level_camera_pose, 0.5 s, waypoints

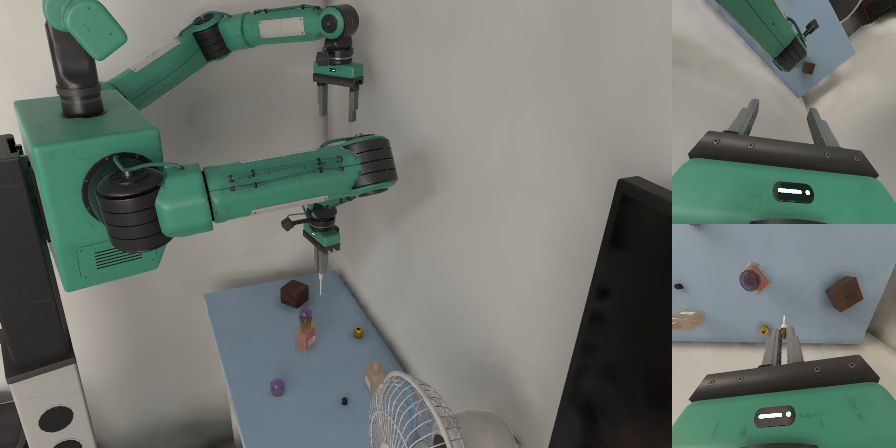R -30 772 1260, -1 100 0, -53 -1 85, 9. L 8 375 1313, 0 100 0, -84 0 54, 72. Base. Camera 975, 1 46 89, 100 -1 0
R492693565499600500447499585009 L502594578500600500416500554072 B500500500

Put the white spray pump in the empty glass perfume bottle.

R509691538499600500447500585006
